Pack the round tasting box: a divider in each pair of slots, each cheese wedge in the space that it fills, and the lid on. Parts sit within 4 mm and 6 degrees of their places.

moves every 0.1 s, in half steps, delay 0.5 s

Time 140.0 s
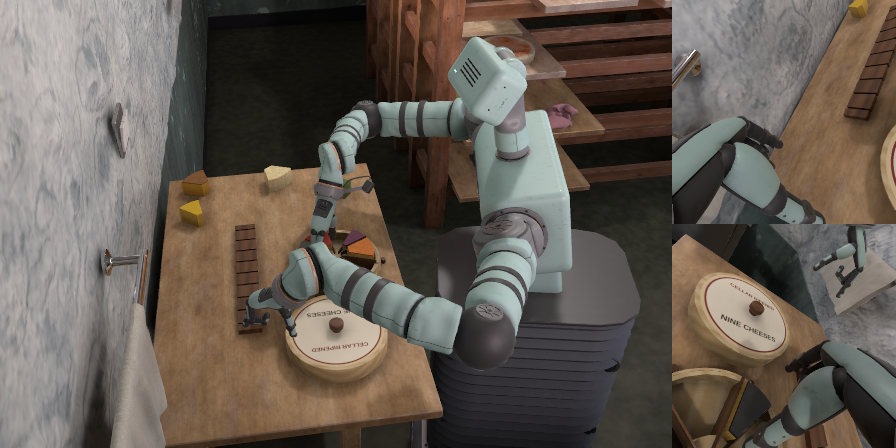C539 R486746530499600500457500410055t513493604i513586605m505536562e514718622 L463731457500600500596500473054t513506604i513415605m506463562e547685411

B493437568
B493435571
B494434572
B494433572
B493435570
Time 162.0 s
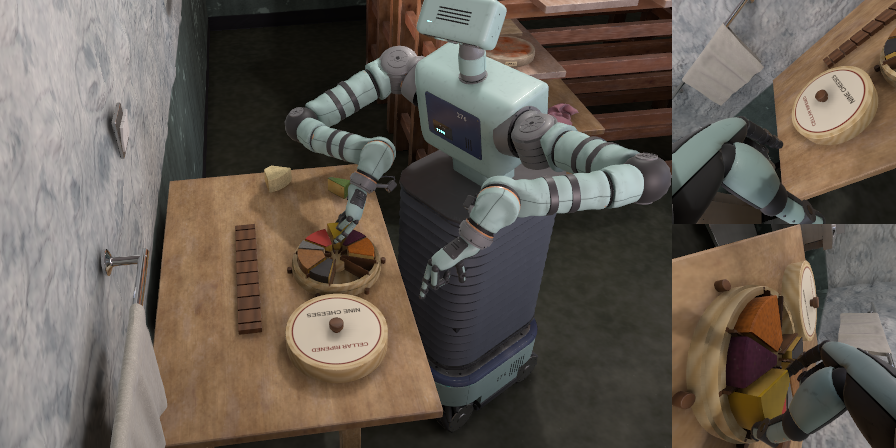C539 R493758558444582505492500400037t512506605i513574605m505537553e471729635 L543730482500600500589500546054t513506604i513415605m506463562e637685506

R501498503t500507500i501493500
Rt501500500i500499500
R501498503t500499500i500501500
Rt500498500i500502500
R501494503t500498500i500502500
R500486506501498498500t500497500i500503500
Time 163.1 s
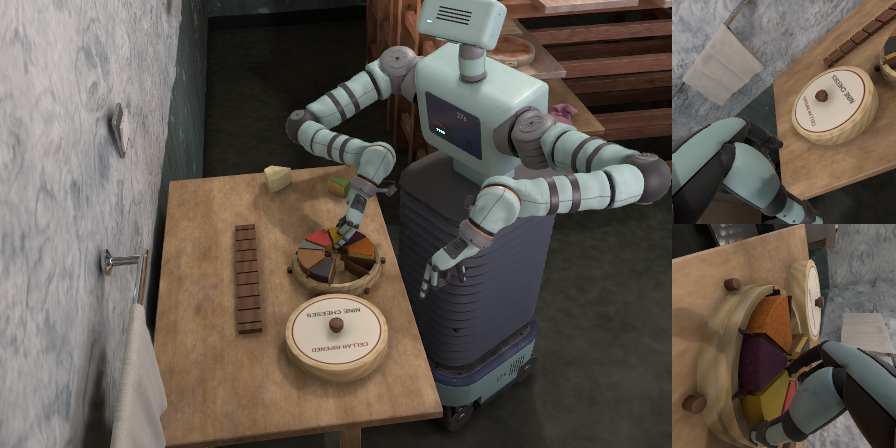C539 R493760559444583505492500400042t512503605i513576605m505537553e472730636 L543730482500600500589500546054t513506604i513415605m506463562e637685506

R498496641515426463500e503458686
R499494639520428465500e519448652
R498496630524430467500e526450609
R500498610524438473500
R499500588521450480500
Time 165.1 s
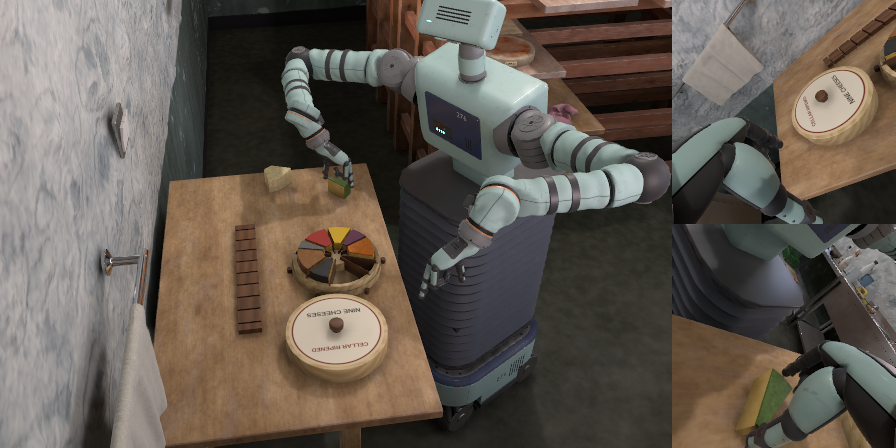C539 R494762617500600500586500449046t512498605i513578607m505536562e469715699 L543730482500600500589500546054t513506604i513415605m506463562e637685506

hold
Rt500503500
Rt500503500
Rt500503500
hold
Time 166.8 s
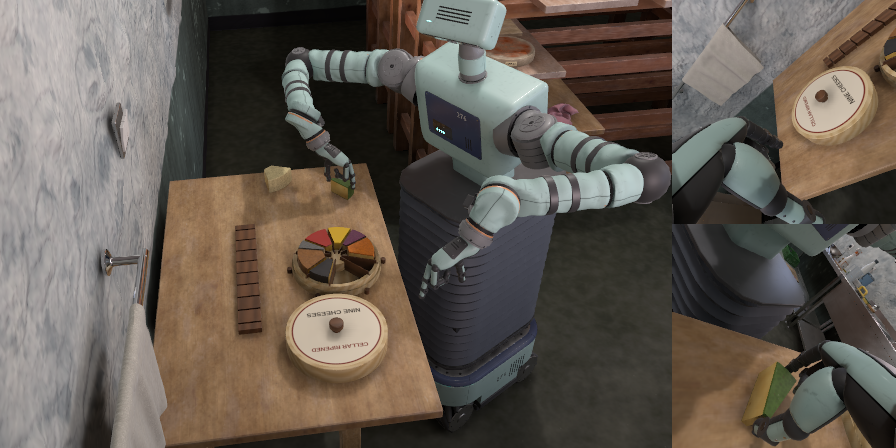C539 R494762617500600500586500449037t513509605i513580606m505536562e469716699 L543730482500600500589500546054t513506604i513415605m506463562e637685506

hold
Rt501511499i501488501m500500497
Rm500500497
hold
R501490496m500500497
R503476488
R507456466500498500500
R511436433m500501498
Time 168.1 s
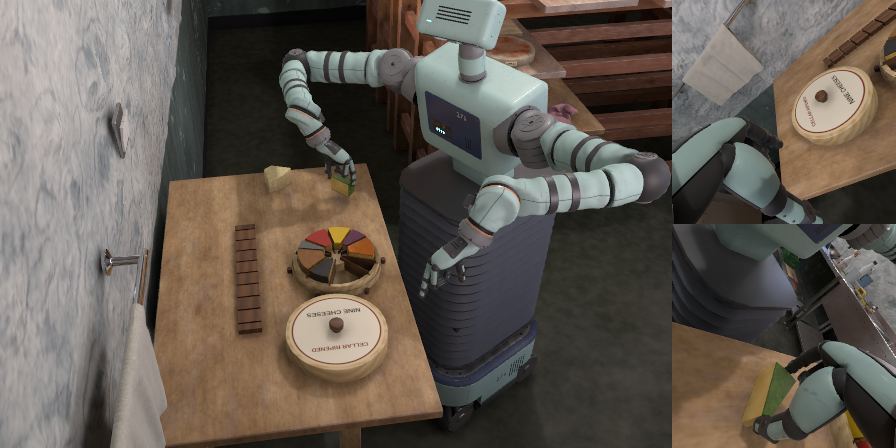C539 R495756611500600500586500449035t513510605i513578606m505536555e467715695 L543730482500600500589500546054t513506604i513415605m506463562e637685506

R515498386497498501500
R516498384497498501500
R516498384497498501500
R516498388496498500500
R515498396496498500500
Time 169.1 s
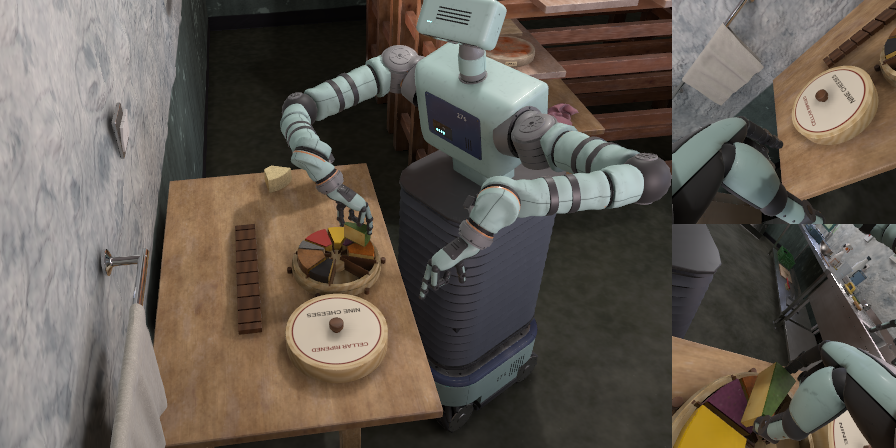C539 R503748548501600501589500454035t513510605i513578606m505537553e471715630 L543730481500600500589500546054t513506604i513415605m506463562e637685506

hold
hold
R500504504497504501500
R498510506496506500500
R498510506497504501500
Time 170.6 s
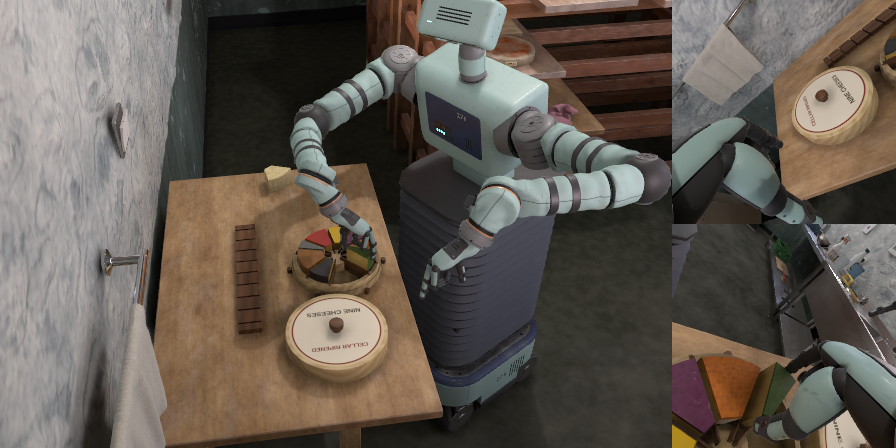C539 R504754537499600499588500452035t513510605i513578606m505537553e479718619 L543730481500600500589500546054t513506604i513415605m506463562e637685506

R501518503
R500512504
R500508504
hold
hold
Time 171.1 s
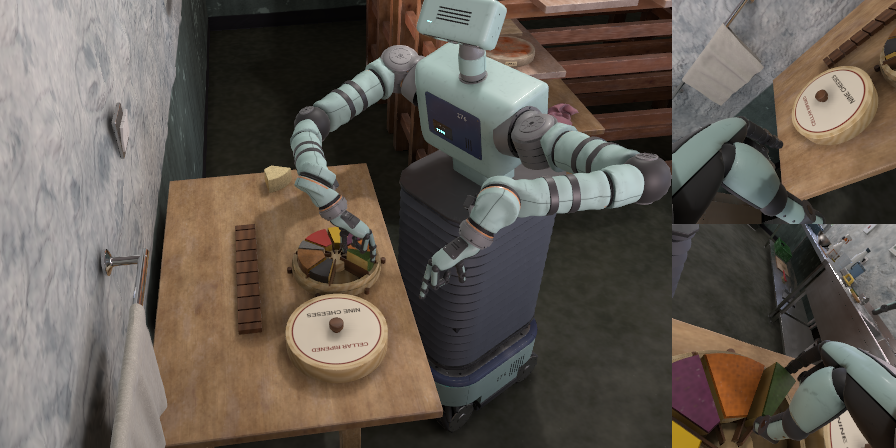C539 R504757537499600499588500452035t513510605i513578606m505537553e479719619 L543730481500600500589500546054t513506604i513415605m506463562e637685506

hold
R501500503t501509499i499492500
Rt501503500i500497500
Rt500499500i500501500
Rt500499500i501501500
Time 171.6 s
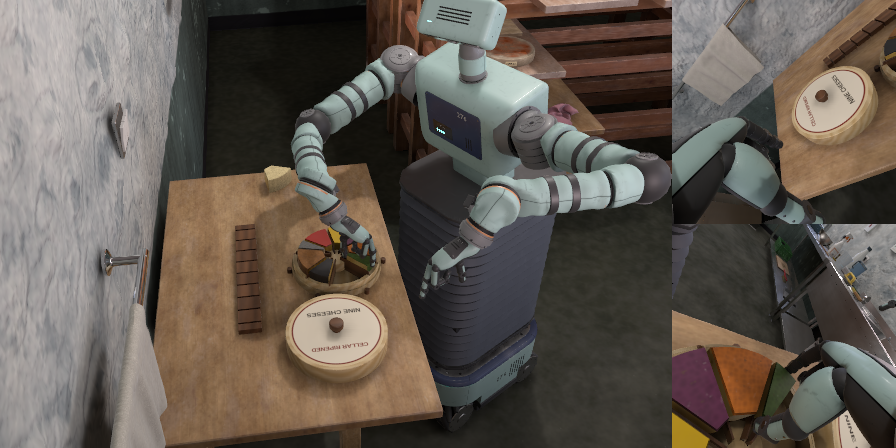C539 R504760537499600499588500452035t513510605i513578606m505537553e479721619 L544730482500600500589500546054t513506604i513415605m506463562e637685506

R499496502t500498500i500502500
R498490506t500497500
R493476519499502497500t500492500i500505499m500500501
R484464535500504500500t500486500i500507499m500499505
R467472562500506500500m500500505
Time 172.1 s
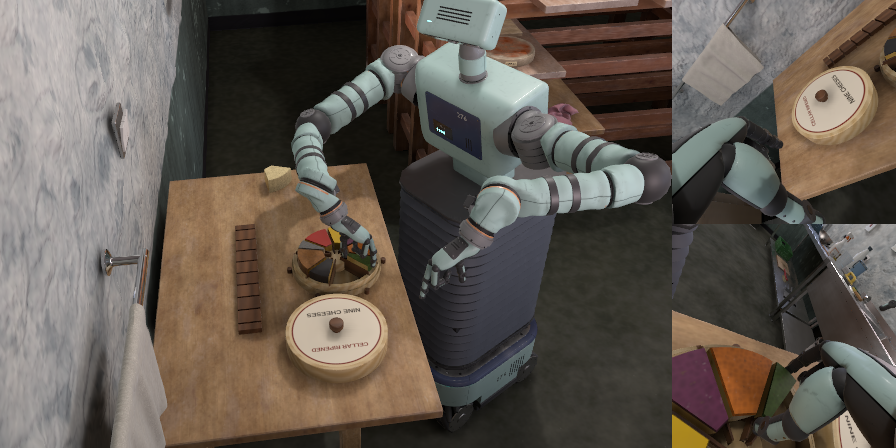C539 R504760537499600499588501452037t513509604i513580606m505537553e479721619 L544730482500600500589500546054t513506604i513415605m506463562e637685506

R450486588501506498500m500500505
R442496602501508498500i500499500m500500505e450502599
R440498607501508498500
R439498609503508499500i499497501
R439498609503508499500
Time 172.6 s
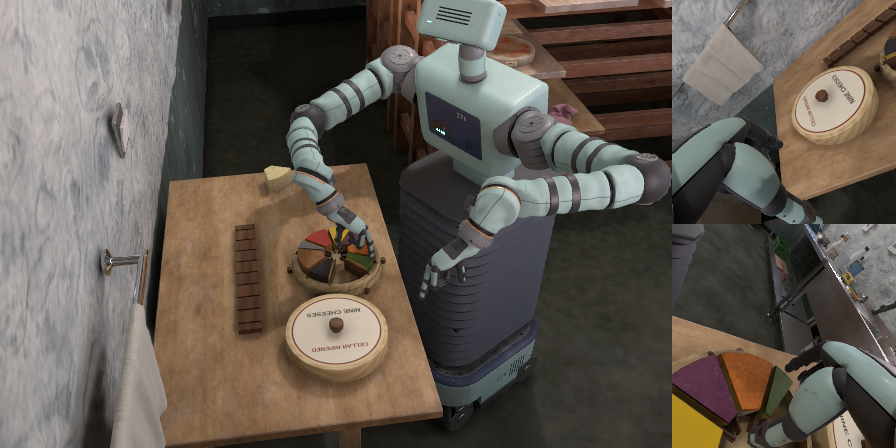C539 R501755542499600499587500450051t512498605i513587604m505537556e476719623 L543730481500600500589500546054t513506604i513415605m506463562e637685506

R439498609503508499500
R439498609503508499500i500499500
R438498609503508499500
R438498609502508501500
R438498609502508501500
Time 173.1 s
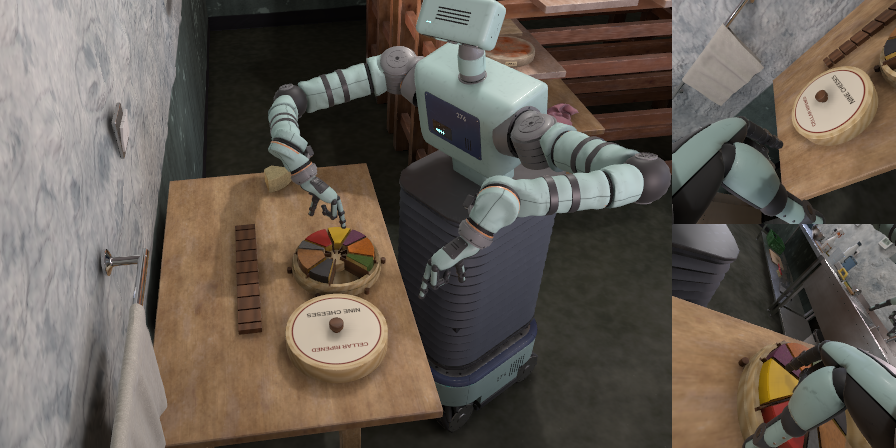C539 R485755570499600499582500443056t513493604i513586605m505537562e464720651 L543730482500600500589500546054t513506604i513415605m506463562e637685506

R438498609501508498500
R440498607501508498500
R441500606503508499500
R449502591502506501500
R461504571502504501500
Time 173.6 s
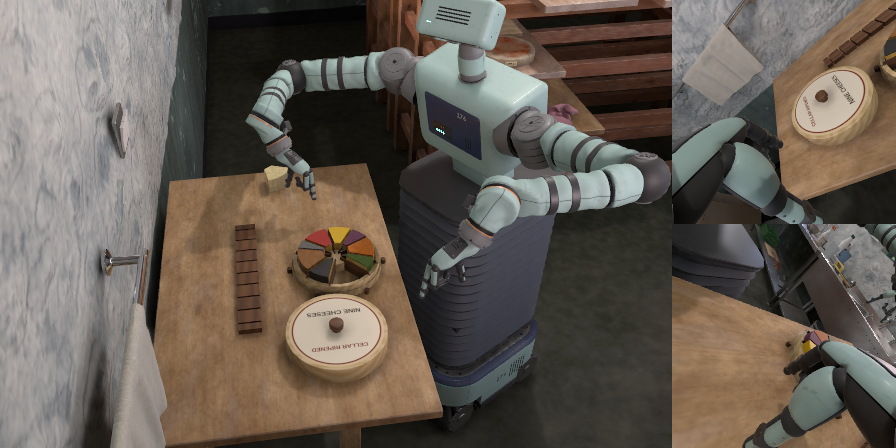C539 R468755600499600499577500437053t513493604i512581606m505537562e463717681 L543730482500600500589500546054t513506604i513415605m506463562e637685506

R477510541
R492514516500502500500
R498508506
R501500503
R502498501502500501500
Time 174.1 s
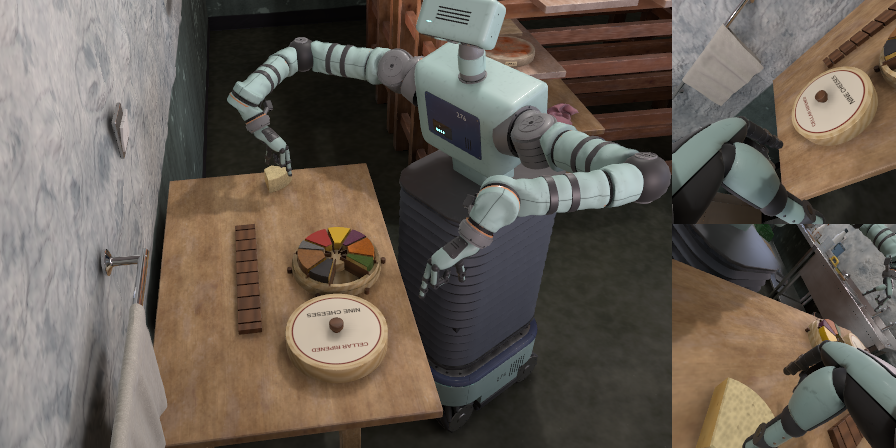C539 R453755627500600499573500431053t513493604i512581606m505537562e470710703 L543730482500600500589500546054t513506604i513415605m506463562e637685506

hold
hold
hold
hold
R504496501
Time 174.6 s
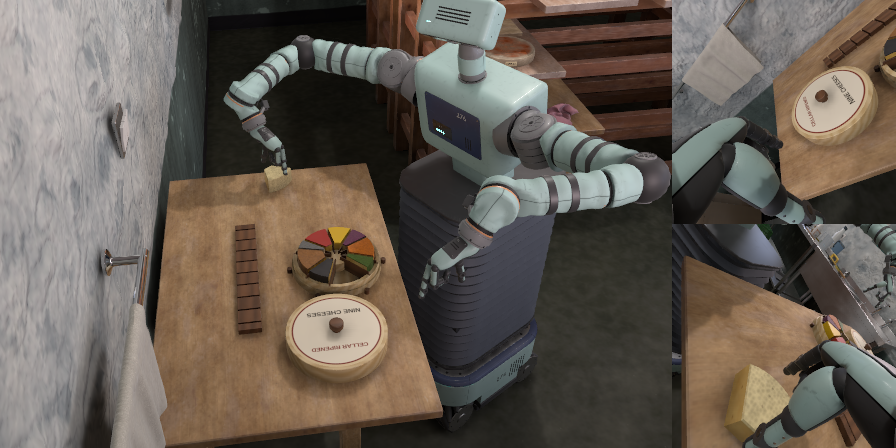C539 R451758630500600500572500431053t513493604i512581606m505537562e472709705 L543730482500600500589500546054t513506604i513415605m506463562e637685506

R504496500
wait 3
R501510498t500505500i500499499
R501524498498502499500i500499499
R501522498t500505500i500500499
R502512501500500500500t500504500i500502499
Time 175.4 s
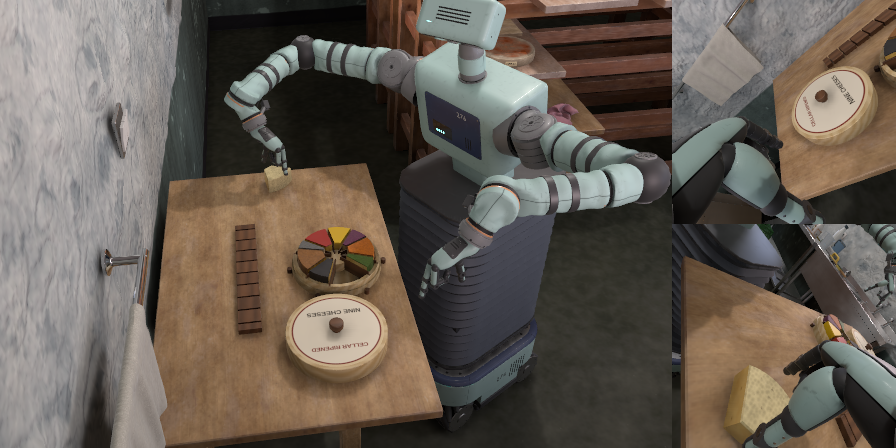C539 R451758630500600500572500431053t513493604i512581606m505537562e471709705 L543730482500600500589500546054t513506604i513415605m506463562e637685506

R501504503t500504500i500503498
R502500501t500504500i500505498
Rt500504500i500509498
Rt500501500i500506498
Rt500505500i500499500m500500499
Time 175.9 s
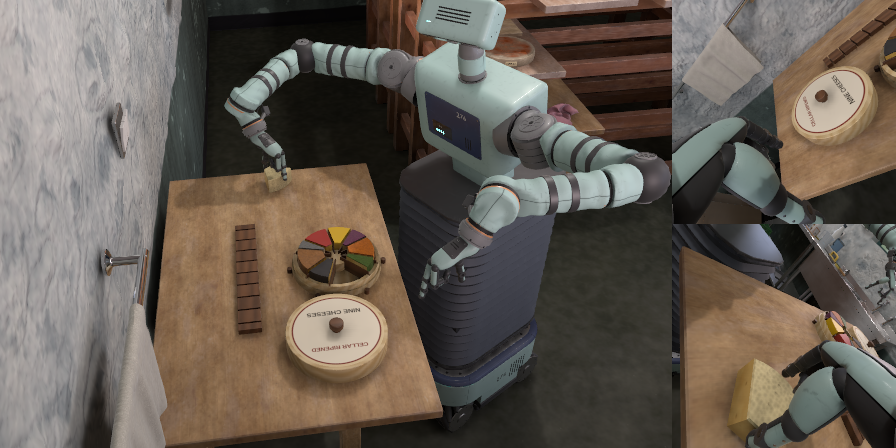C539 R451762629500600500571499430046t513499605i513577607m505537562e471712705 L543730482500600500589500546054t513506604i513415605m506463562e637685506

Rt500510500i500491501m500500497
Rt500513500i500488502
Rt501511500i501490501m500500497
Rt501510499i501490500m500500497
hold
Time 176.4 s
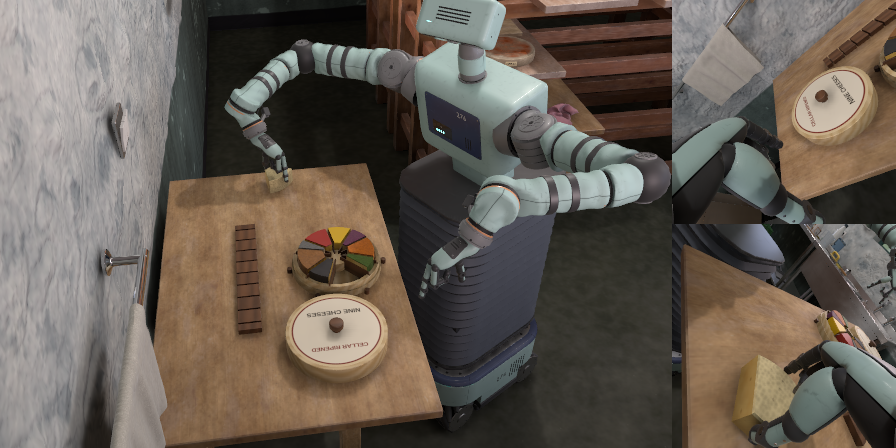C539 R451763629500600500572500430044t513503605i513582606m505537562e471712704 L543730482500600500589500546054t513506604i513415605m506463562e637685506

R502494501m500500497
R508482490500502500500t500510499
R515464474500504500500t500512499i500489500m500500498e494486489
R530442441500508500500m500500498
R544428410500512500500
R555444388500514500500
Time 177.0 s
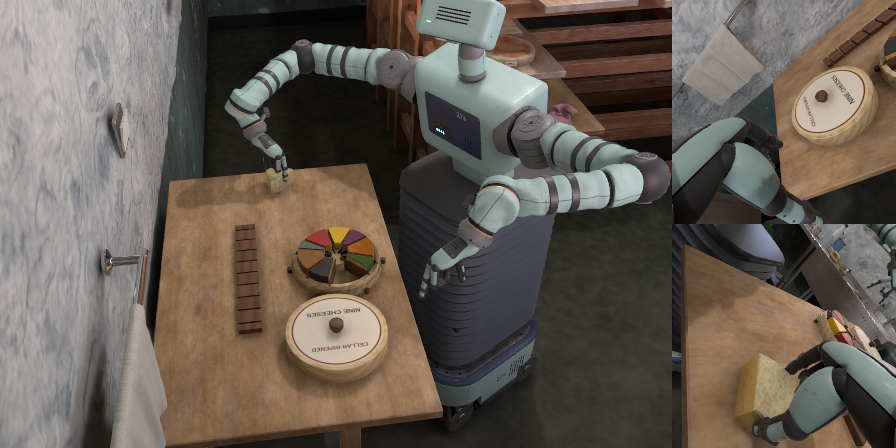C539 R451763629500600500572500430036t513508605i513576606m505537557e471712704 L543730482500600500589500546054t513506604i513415605m506463562e637685506

R559468377498516499500m500501499
R560484375498516499500
R560492375497516501500
R562496376497518501500
R562496376498518499500
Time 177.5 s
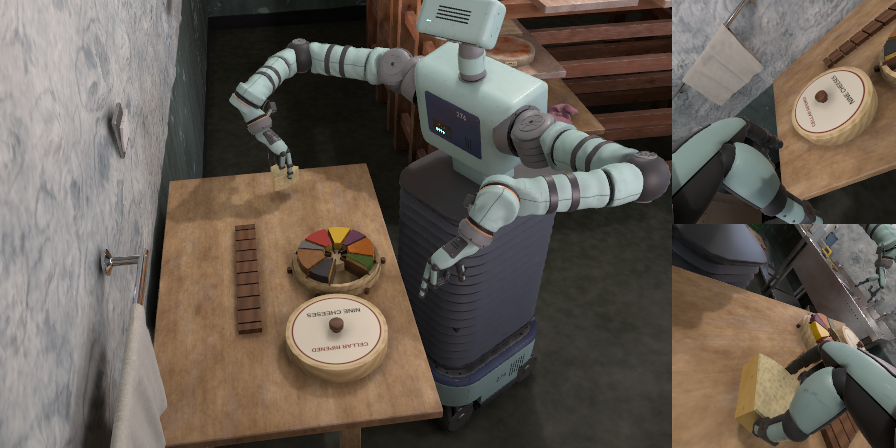C539 R457752617500600501567500426036t513508604i513576606m506537554e468709698 L543730482500600500589500546054t513506604i513415605m506463562e637685506

R562496376498516499500
R560498375497516501500
R560498375497518501500
R561498378497518501500
R556498387497516501500
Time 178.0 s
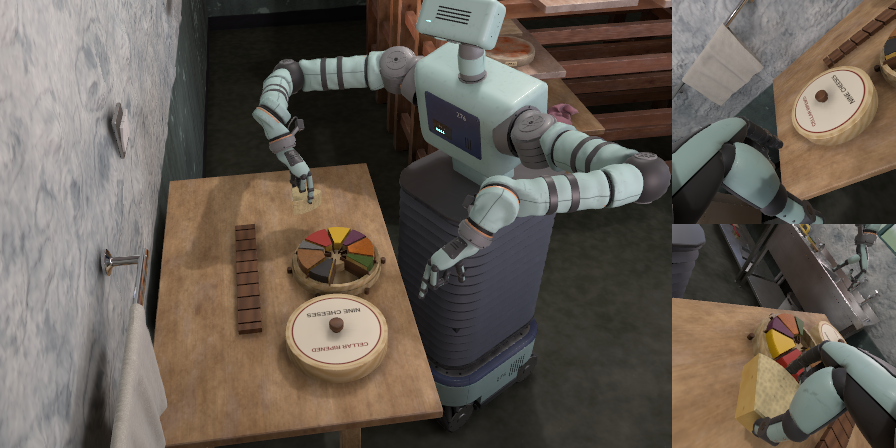C539 R473748582500600501555501417036t513508604i513576606m505538553e461713672 L543730482500600500589500546054t513506604i513415605m506463562e637685506

R548498401497514501500
R534502432497510501500
R518504464
R507500488
hold
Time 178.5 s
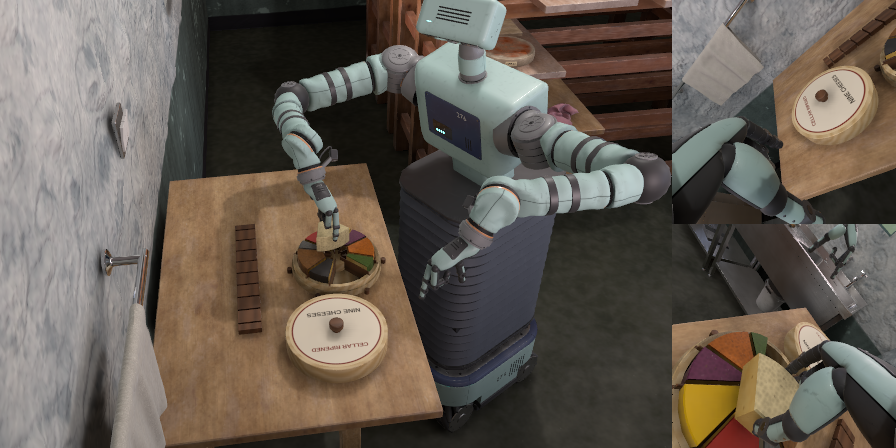C539 R489748547500600501541501409036t513508604i513576606m505538553e466713638 L543730481500600500589500546054t513506604i513415605m506463562e637685506

R499498504498502499500
hold
hold
hold
hold
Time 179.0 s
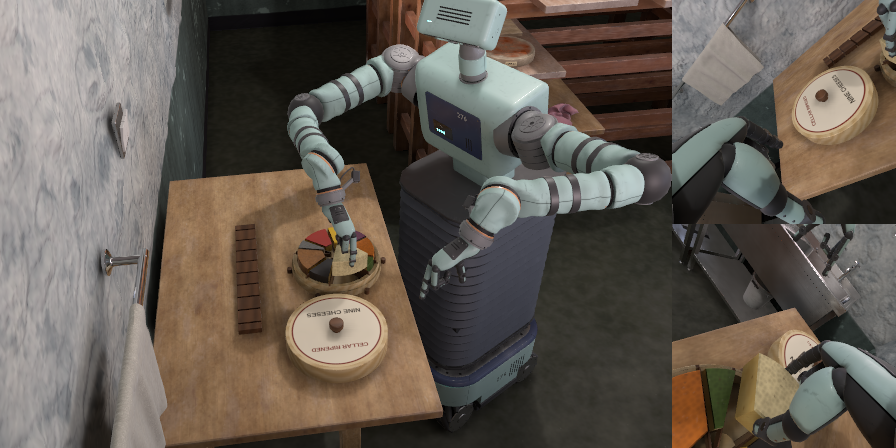C539 R497749530500600501535501406036t513508604i513577606m505538553e475712622 L543730481500600500589500546054t513506604i513415605m506463562e637685506

R500494506
hold
hold
hold
R500502506
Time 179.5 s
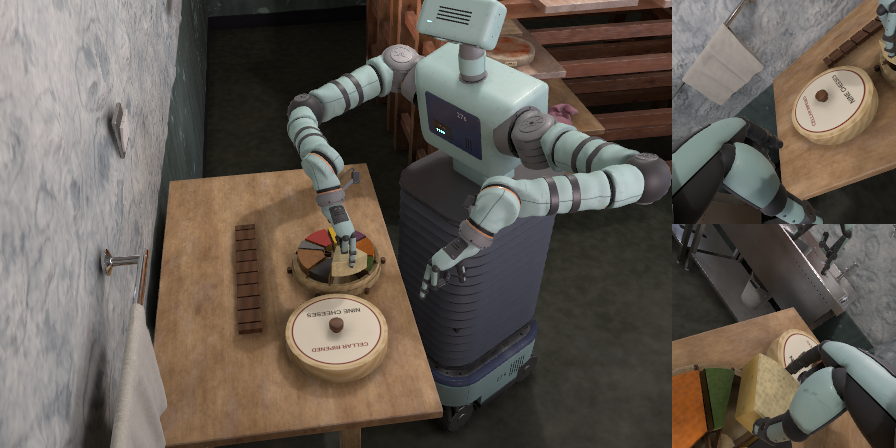C539 R497749530500600500534500406036t513508604i513577606m505538553e475712623 L543730481500600500589500546054t513506604i513415605m506463562e637685506

R497508507501500498500
R498512506
R501512503
R501512503
R501512503
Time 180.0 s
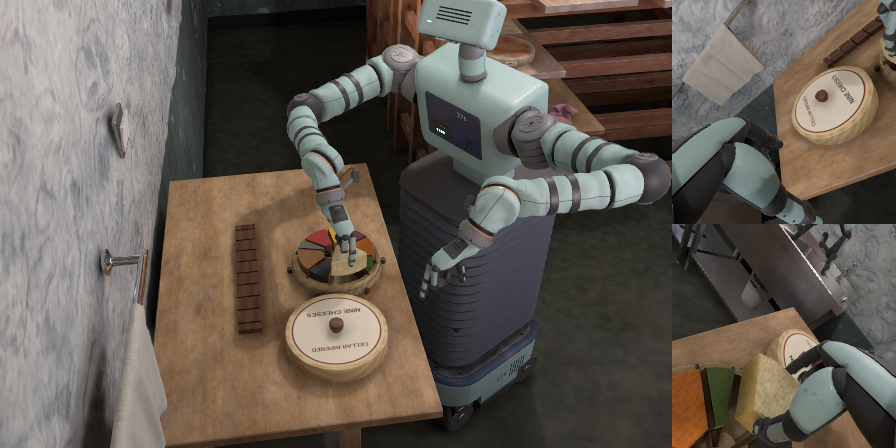C539 R497749530500600500534500406036t513508604i513577606m505538553e474712623 L543730481500600500589500546054t513506604i513415605m506463562e637685506

R500506504
R500500504
hold
hold
R501504503
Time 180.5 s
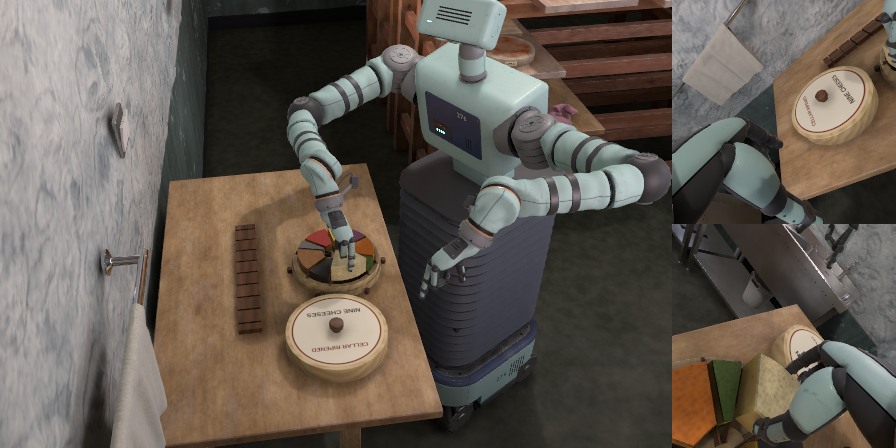C539 R497754530501600501534500406036t513508604i513577606m505538553e475715623 L543730481500600500589500546054t513506604i513415605m506463562e637685506

R501514503
R500518504
R500518504
R501512503
R501506503
R501502503e501498496
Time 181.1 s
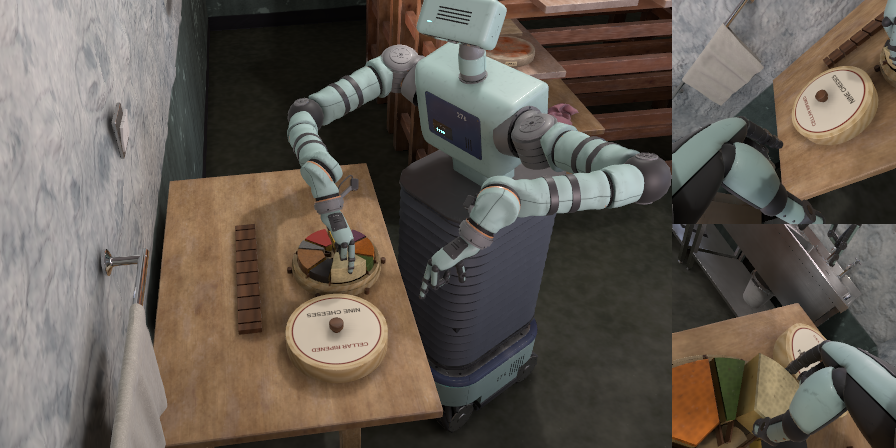C539 R497755530501600501534500406036t513508604i513577606m505538553e475716624 L543730482500600500589500546054t513506604i513415605m506463562e637685506

hold
hold
hold
Lm500500501
Lt500501500i502499500m499500510
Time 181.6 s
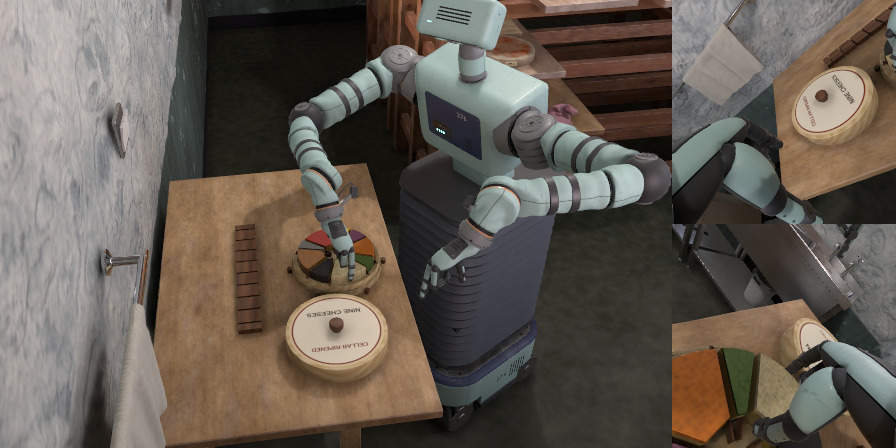C539 R497760530501600501534500406036t513508604i513577606m505538553e475719624 L543730482500600500589500546054t513506604i513415605m506463562e637685506

Lt500503500i505497500m498488530
Lt500504499i506496499m499469539
Li505497499m501451532
Li503497499m501462515
Lm501476502
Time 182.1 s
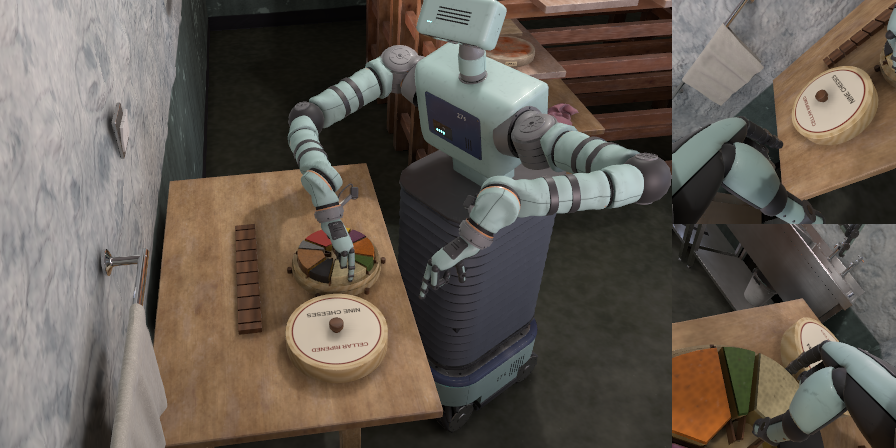C539 R497761530501600501534500406036t513508604i513577606m505538553e475718624 L543730482500600500589500546054t513506604i513415605m506463562e637685506

Lm501489499
hold
Rt501506500i500494500 L490496504500502500500t500495501i500505500m500508500
R501498503t499500500i500499500 L473496504500508500500t500489501i500511500m500512500
Rt500499500i500501500 L442498505500518500500t500487501i500510500m500512500
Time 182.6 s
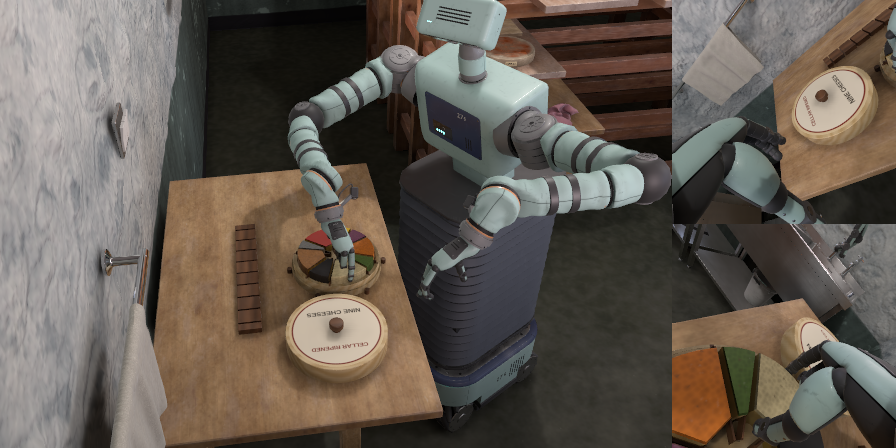C539 R497761530501600501534500406036t513508604i513577606m505538553e475718624 L543730481500600500589500546080t513510603i519414605m505422606e637685506

Rt500498500i500502500 L406498508500526500500t500487500i501506499m500507500
R500494504t500498500i500502500 L382508509497532501500t500496500i501506499m500505500
R500490504t500497500i500502500 L371526511497536501500t500495500i500504500m500505500
R495472513500504500500t500488500i500508499m500499503 L373544512499536502500i500504500
R485446526500508500500m500499506 L377556511499534502500t500495500i500499500m500501500
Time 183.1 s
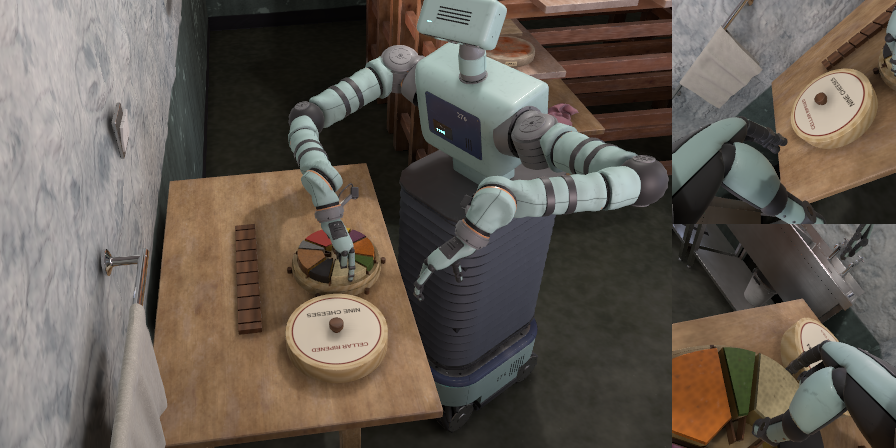C539 R497761530501600501534500406037t513508604i513577606m505538553e475718624 L541730482500600500590500543074t513506604i519418607m505419605e635686505

R469426550500514500500m500498506 L397560511499530502500t500499500i500501500m500501500
R451414580500524500500i501500500m500500505 L430562509497520501500t500497500i500502500m500502500
R440408597500530500500i500498501m500500504 L461554506497510503500t500493500i500505500m500505500
R435410605500532500500 L488538504t499500500i500501500m500500501
R434426607500532500500 L501520503t500502500i500499500m500499500
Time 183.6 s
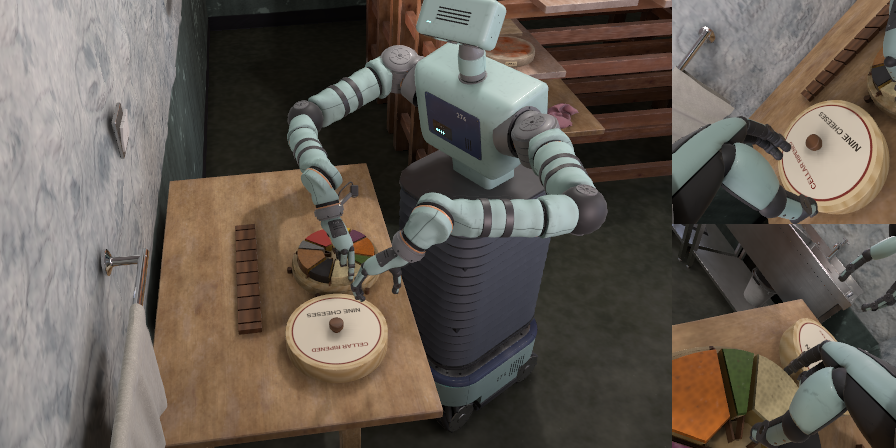C539 R496758531501600501533500405045t512502605i512582605m505537554e474717625 L509736483501600501599499514053t513494605i520428606m505429605e604698497

R434452607503532499500 L504506501500500500500
R430476606503534499500
R430490606503534499500 L499498502
R432496606502534501500
R432498606502534501500
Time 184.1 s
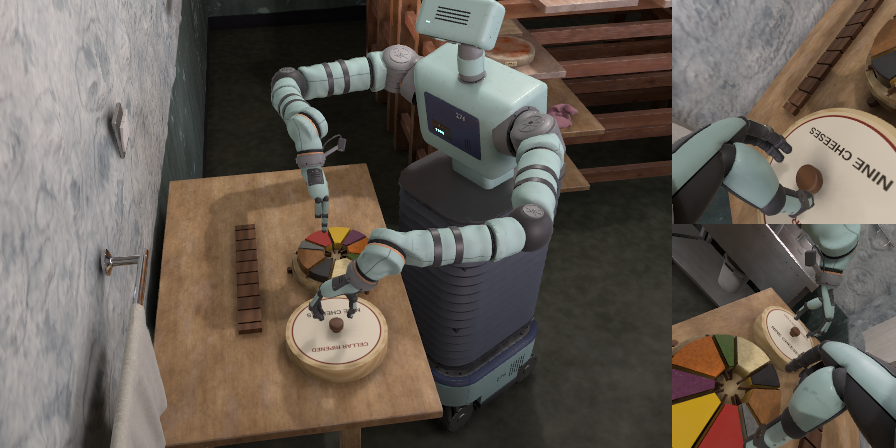C539 R482736552501600499510499401054t512494604i513586605m505536561e463702647 L492752485500600500600500497044t513488605i520431606m505432605e586709500

R432498606502532501500
R432496606500532500500
R433496605500534500500
R433498605502534501500
R434498601502532501500 L502496501
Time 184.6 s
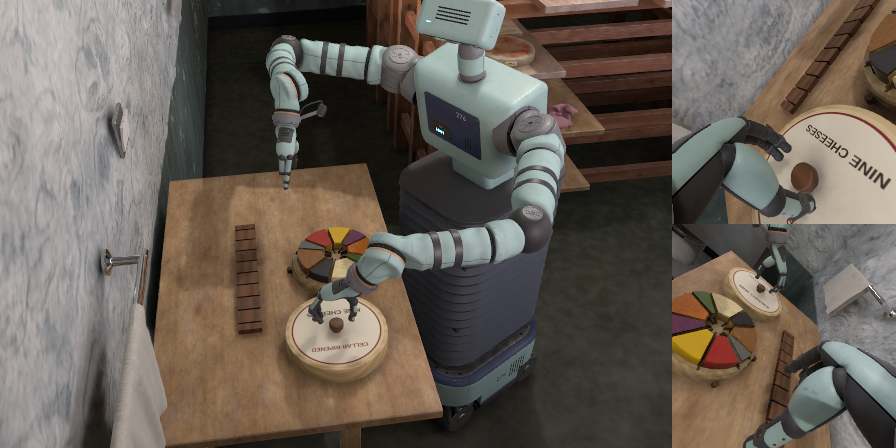C539 R464730581500600499478499402054t512494604i513584605m505536562e462695678 L492753485500600500600500497049t513492605i520430606m505430605e586710500

R437498598502532501500
R448496583502526501500
R465496555502518501500
R482498529502510501500
R496496511
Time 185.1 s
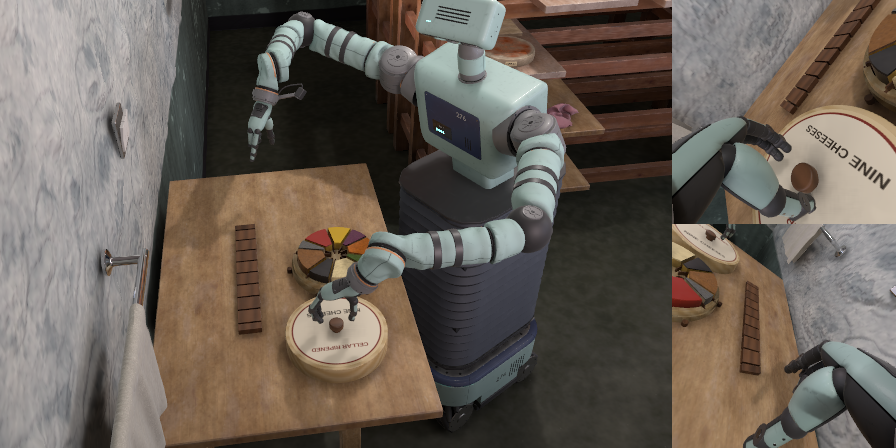C539 R445730610500600499449499414054t512494604i513584605m505536562e472690703 L492753485500600500600500497049t513492605i520429606m505430605e586710500

R501496503
hold
hold
hold
hold
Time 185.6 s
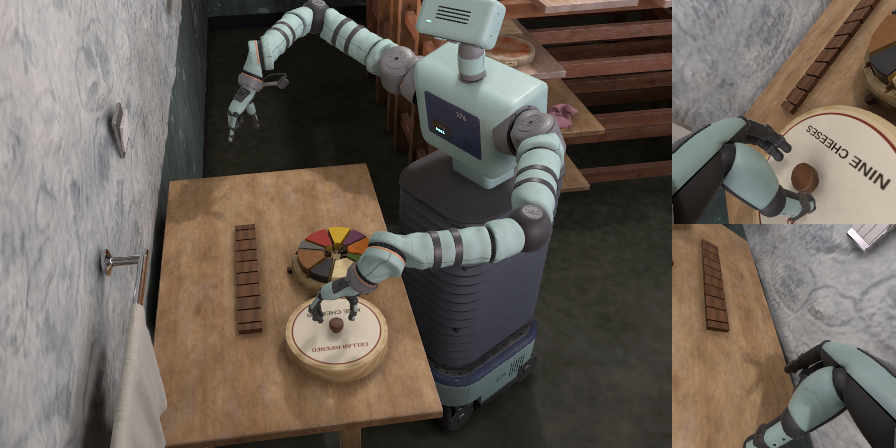C539 R432730629500600500432500426054t512494604i513584605m505536562e481686713 L492753485500600500600500497049t513492605i520429606m505430605e586710500

R505498498 L504496500
hold
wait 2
R502496501 L502512501t500495500i500505500m500505500
L501524503
L501524503m500505500
